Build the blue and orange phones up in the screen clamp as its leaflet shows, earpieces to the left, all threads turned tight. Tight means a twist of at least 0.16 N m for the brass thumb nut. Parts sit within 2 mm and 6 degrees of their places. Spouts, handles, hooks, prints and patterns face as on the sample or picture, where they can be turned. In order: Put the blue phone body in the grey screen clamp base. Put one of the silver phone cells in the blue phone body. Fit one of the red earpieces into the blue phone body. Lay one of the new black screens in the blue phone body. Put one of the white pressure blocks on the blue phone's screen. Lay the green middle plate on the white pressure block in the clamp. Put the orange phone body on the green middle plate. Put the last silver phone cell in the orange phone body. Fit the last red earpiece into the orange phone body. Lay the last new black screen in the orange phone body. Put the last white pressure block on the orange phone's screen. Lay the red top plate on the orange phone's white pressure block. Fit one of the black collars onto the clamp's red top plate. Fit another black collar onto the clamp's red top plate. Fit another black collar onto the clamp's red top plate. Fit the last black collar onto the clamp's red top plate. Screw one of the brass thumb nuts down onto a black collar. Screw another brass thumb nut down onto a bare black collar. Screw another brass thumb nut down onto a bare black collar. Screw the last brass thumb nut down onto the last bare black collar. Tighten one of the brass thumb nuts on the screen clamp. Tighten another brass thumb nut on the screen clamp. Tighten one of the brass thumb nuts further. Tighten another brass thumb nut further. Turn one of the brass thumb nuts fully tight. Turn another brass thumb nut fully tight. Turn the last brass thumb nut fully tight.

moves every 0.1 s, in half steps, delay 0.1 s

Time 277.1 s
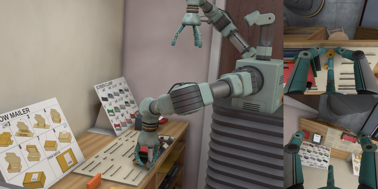C512 R562518658500600500447500415142t500418647i571541647m429541647e610487701 L514639563500600500519500402030t500523646i520489647m480488647e540555502

Lt500495500i495503500m505503500
hold
Lt500495500i495503499m505503499
Lt500495500i495503499m505503499
Lt500499500i497502499m503502499
Lt500496498i493504497m507504497
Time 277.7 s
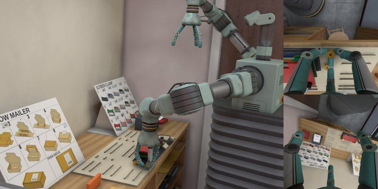C512 R562518658500600500447500415142t500418647i571541647m429541647e610487701 L514639563500600500519500402021t500518647i516491647m484491647e540555502

Lt500493496i489506494m511506494
Lt500494497i491505496m508505496
Lm508504496
hold
hold
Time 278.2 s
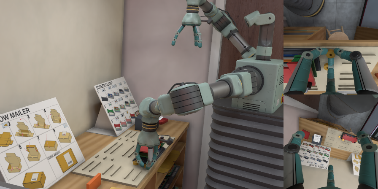C512 R562518658500600500447500415142t500418647i571541647m429541647e610487701 L514639563500600500519500402020t500518646i515491647m485491647e540555502

L504492502
L504484502
L502466501
L503446504
L509422518500490500500
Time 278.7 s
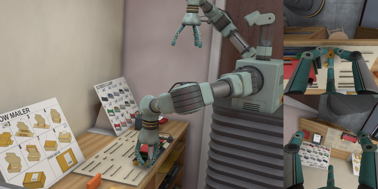C512 R562518658500600500447500415142t500418647i571541647m429541647e610487701 L514636563500600500519500402020t500518646i515491647m485491647e541554502

L515408537500478500500
L521410555500466500500
L523424565500460500500t500493497i490506495m509504496
R504498502 L520456555500466500500i489506494m510505495
L513486536500478500500t500492496i488507493m511506494
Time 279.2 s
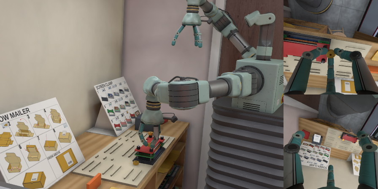C512 R562518658500600500447500415142t500418647i571541647m429541647e610487701 L517618573499600500539500408019t500518646i516491647m485491647e538551505

L508508515500488500500i488507494m511506495
L505512507
Lt500495498i492504496m507503497
hold
hold
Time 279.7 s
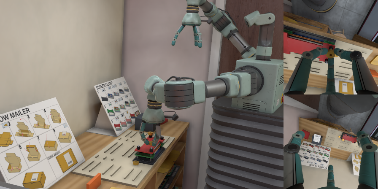C512 R562517658500600500447500415142t500418647i571541647m429541647e610487701 L518619576500600500546500411019t500518646i515492647m485491647e535552508

Li492505496
hold
hold
hold
L503500499500502500500
L503502499501502498500
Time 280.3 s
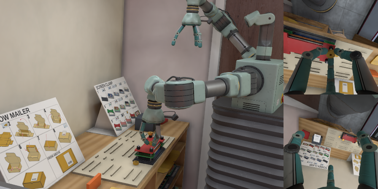C512 R562517658500600500447500415142t500418647i571541647m429541647e610487701 L518619576499600500546500411020t500518646i515492647m485491647e535552508

L503504499
L503506499
L504506502
L504504502
L504502502
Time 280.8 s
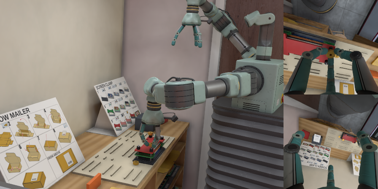C512 R562517658500600500447500415142t500418647i571541647m429541647e610487701 L518621576500600500545500411020t500518646i515492647m485491647e535553508

L503502499
L503504499
L503506499
hold
hold
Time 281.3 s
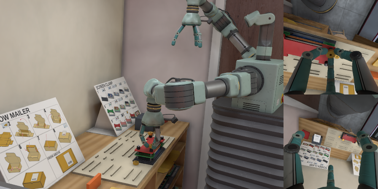C512 R562517658500600500447500415142t500418647i571541647m429541647e610487701 L518622576500600500545500411020t500518646i515492647m485491647e535553508

Lt500494497i491505496m508504496
Lt500493497i490505495m509505496
Lt500492497i489506495m510505495
Lt500493497i490505495
Lt500492497i489506495
Li489506494m511506495
hold
L504498502500504500500t500491496i487507493m512506494e495494506
L504498502500524500500t500490496i486508493m513507493
L502498501500550500500m514507493
L502498501500584500500t500490495
